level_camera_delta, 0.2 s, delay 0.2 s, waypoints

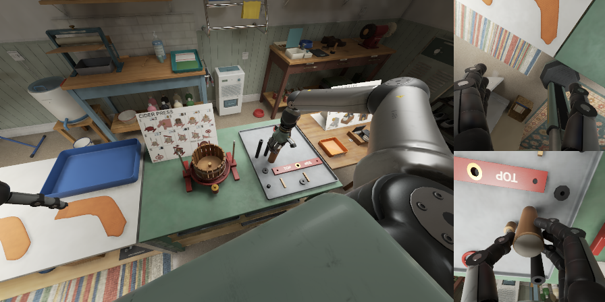R 290 664 536, 0 100 1, -89 0 -45, 41, tips 0 -30 145, 23 16 146, 0 28 146, -23 16 147. L -477 378 81, -16 98 -13, 77 21 60, 126, tips 0 76 145, 23 -74 147, 0 -74 147, -23 -74 147. Base. Head -24 52. Camera 1595, 1 79 61, 100 -1 0

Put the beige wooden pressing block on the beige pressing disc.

R500494500500500500483t500521493i500490497m500490497r500490496 L499500499500500499500 B500500500 E503499
